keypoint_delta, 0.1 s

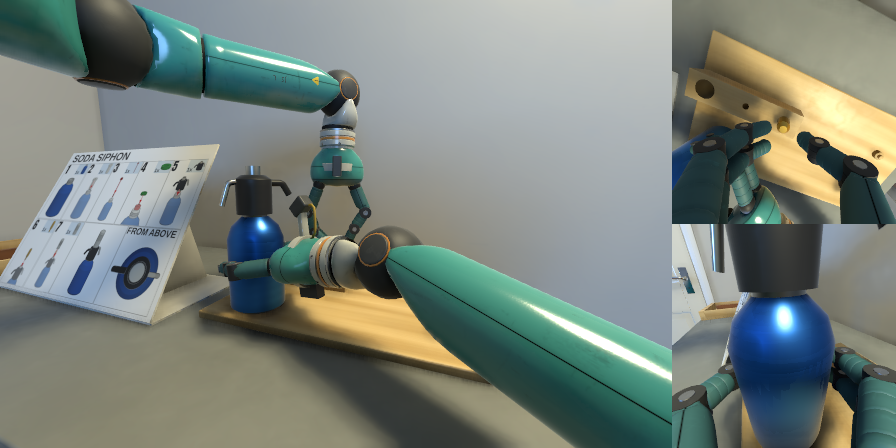R -126 117 407, -77 17 61, 62 -1 78, 69, tips 0 -44 145, 12 42 145, -12 43 146. L 0 90 471, -1 100 0, 100 1 0, 27, tips 0 23 145, 12 -22 146, -12 -22 146. Base. Head 23 8. Camera 196, 0 15 99, 100 0 0

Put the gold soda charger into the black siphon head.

R500500500510500512491500489t500532493i500475495m500475496 L500503500505500500496500500t500500500i500500500m500500500 E499500
